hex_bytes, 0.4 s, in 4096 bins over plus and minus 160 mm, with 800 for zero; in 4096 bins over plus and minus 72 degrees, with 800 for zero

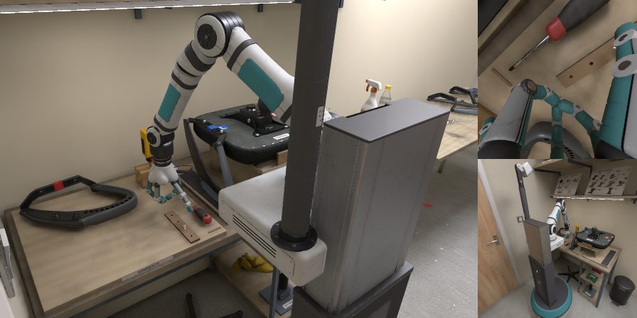R -238 723 1065, -1 100 0, -81 0 -59, 4, tips 0 -9 132, 111 -36 130, 5 7 132, -8 10 133, -113 -37 128. Base. Camera 791, 1 46 89, 100 -2 0

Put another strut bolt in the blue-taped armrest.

7AB8049E48048197FDFFF800800800800800800800800800800800800800800800800800800
